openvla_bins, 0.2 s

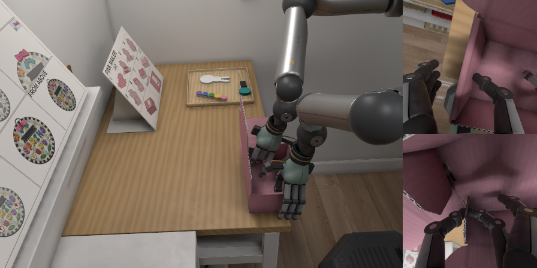R 183 77 1299, -26 64 72, -18 70 -69, 0, tips 0 -13 142, 23 59 146, 0 2 142, -23 21 147. L 229 185 1142, -24 80 54, -19 -59 79, 62, tips 0 14 145, 23 -65 146, 0 -66 146, -23 -66 147. Base. Camera 890, -6 -80 -60

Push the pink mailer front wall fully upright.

128 128 128 128 128 128 0 128 128 128 128 128 128 128 128 128 128 128 128 125 129 127 127 135 143 113 128 128 128 128 131 128 128 130 128 128 130 128 128 128 128
